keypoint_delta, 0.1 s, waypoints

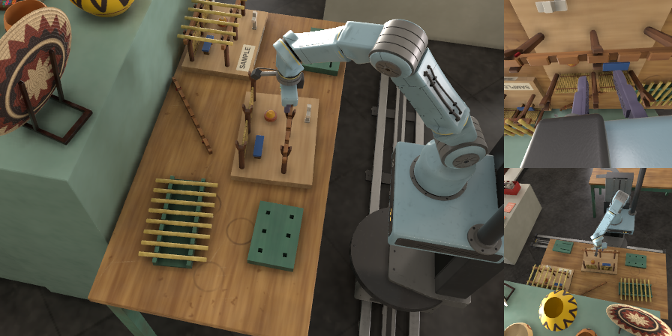R 97 1100 924, -2 100 -1, 4 0 -100, 34. Base. Camera 1294, 0 85 53, 100 0 0

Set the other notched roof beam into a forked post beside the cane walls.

R456489510460499479511500504 B500500500
